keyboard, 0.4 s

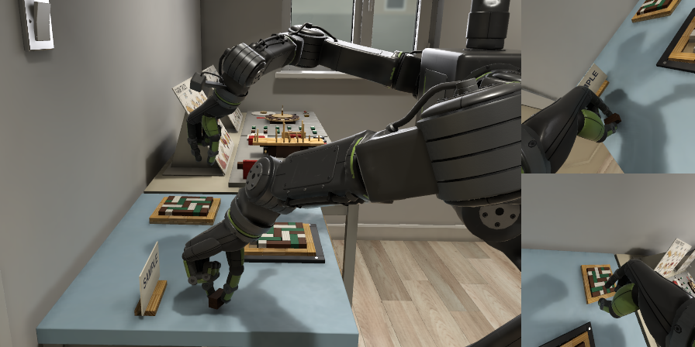R -118 253 991, 0 100 0, -74 0 67, 12, tips 15 28 124, 15 65 126, 7 44 74, -10 41 66, -21 40 59. L -64 388 666, 0 100 0, 89 0 -45, 4, tips 15 -32 124, 16 -58 126, 7 -44 68, -10 -40 61, -21 -40 55. Base. Camera 419, 0 28 96, 100 -1 0

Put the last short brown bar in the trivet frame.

L> d15 r27 w68 q9 x4 middle 0 0 -2 ring 0 -1 -2 little -1 0 -2
